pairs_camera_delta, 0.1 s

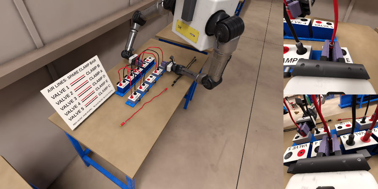R -6 -272 1375, 78 51 -37, -62 55 -55, 13. L 190 -279 1425, -78 -39 49, 63 -55 55, 12. Base. Camera 885, 1 -70 -71

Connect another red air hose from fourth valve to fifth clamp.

R: rotation rx=-0.1 ry=+0.1 rz=-0.1 grip=+13 | L: rotation rx=+0.1 ry=+0.0 rz=+0.1 grip=+14
